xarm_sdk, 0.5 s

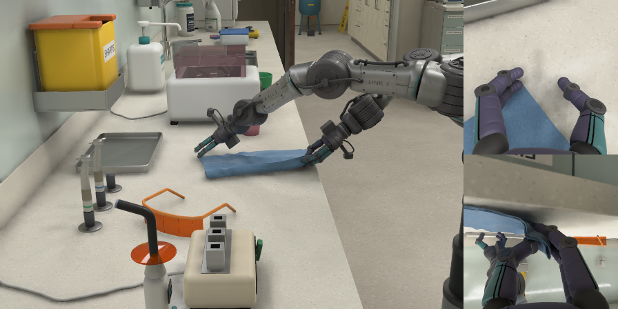R 318 255 22, 44 67 -60, -87 47 -10, 0, tips 0 0 94, 8 0 98, -8 0 98. L 563 348 15, 74 20 -64, 26 -97 0, 35, tips 0 23 96, 8 -22 97, -8 -24 97. Camera -462 1223 474, 69 -65 -33, -69 -72 -2
right.set_servo_cartesian([318.0, 254.9, 21.6, -170.1, 52.7, -110.6])
right.set_gripper_position(0)
right.move_thumb(0.0, -0.5, 93.9)
right.move_index(7.6, -0.3, 97.6)
right.move_middle(-7.6, 0.4, 98.0)
left.set_servo_cartesian([563.5, 348.3, 15.3, 179.9, -50.3, 15.0])
left.set_gripper_position(356)
left.move_thumb(0.0, 23.2, 95.8)
left.move_index(7.6, -22.4, 96.8)
left.move_middle(-7.6, -23.6, 97.0)

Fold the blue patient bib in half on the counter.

right.set_servo_cartesian([312.4, 258.9, 21.2, -172.0, 53.6, -111.6])
right.set_gripper_position(316)
right.move_thumb(0.0, -26.5, 96.6)
right.move_index(7.6, 22.0, 97.4)
right.move_middle(-7.6, 24.8, 96.9)
left.set_servo_cartesian([562.9, 349.1, 12.7, 179.7, -50.1, 15.2])
left.set_gripper_position(397)
left.move_index(7.6, -22.7, 96.7)
left.move_middle(-7.6, -30.7, 97.2)
